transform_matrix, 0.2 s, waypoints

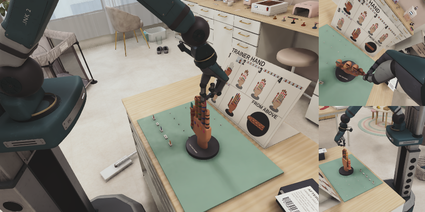R 579 79 270, -29 -13 -95, 92 24 -31, 0, tips 20 32 126, 19 42 116, 5 40 64. Base. Camera 465 -512 685, -7 81 -58, 99 0 -12
matrix: -0.271 0.919 -0.286 0.579 0.961 0.243 -0.129 0.079 -0.049 -0.310 -0.949 0.270; gripper: 0.000; thumb: 0.020 0.032 0.126; index: 0.019 0.042 0.116; middle: 0.005 0.040 0.064
base: 0.000 0.000 0.000

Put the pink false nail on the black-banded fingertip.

matrix: -0.271 0.922 -0.278 0.584 0.961 0.243 -0.133 0.078 -0.055 -0.303 -0.951 0.258; thumb: 0.020 0.038 0.124; index: 0.020 0.039 0.114
